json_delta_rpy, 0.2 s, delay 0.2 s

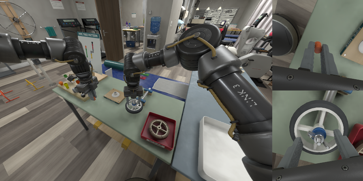R 555 -10 110, 0 0 -100, 0 -100 0, 62. L 559 237 165, 0 0 -100, 94 -35 0, 14. Base. Head -3 39. Camera 136 -5 551, 77 -4 -63, -5 -100 0

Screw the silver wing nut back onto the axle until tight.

{"left": {"grip": 0.00}}
